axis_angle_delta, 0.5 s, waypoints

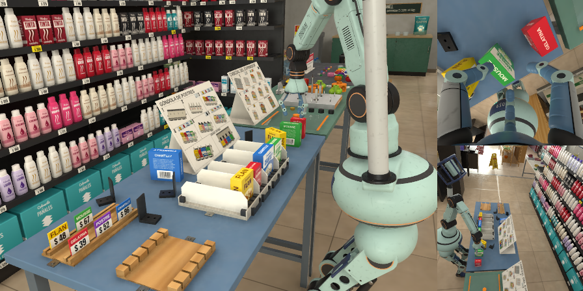R 314 -233 140, 0 0 -100, -88 -48 0, 65, tips 0 -40 147, 35 20 146, -35 20 147. Base. Camera -217 1225 565, 50 -79 -35, -85 -53 -3

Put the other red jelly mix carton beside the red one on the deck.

position: 1.0 -7.6 -0.6; rotation: -0.01 0.00 -1.00 39.7; gripper: 6.5; thumb: 0.0 0.0 0.0; index: 0.0 0.0 0.0; middle: 0.0 0.0 0.0
base: 0.0 0.0 0.0
